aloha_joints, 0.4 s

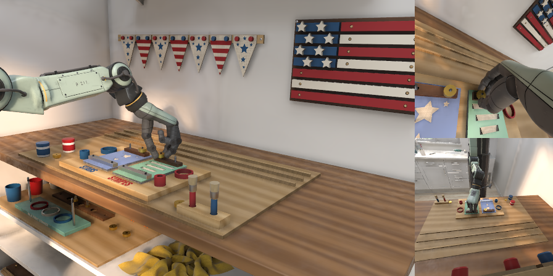R joints -27 2 94 -20 -63 33, 562 192 63, 3 0 -100, 100 -4 3, 15, tips 15 38 148, 31 73 149, 8 71 149, -13 49 74. Torso joints 780. Base. Camera 192 -825 380, 45 86 -24, 89 -45 2
[-0.466, 0.031, 1.648, -0.348, -1.091, 0.573, 0.13, 0.015, 0.038, 0.148, 0.031, 0.073, 0.149, 0.008, 0.071, 0.149, -0.013, 0.049, 0.074, 0.780, 0.000, 0.000, 0.000]

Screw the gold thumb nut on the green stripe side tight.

[-0.563, 0.094, 1.574, -0.564, -1.279, 1.017, 0.00, 0.024, 0.064, 0.139, 0.028, 0.060, 0.145, 0.007, 0.058, 0.143, -0.013, 0.050, 0.069, 0.780, 0.000, 0.000, 0.000]
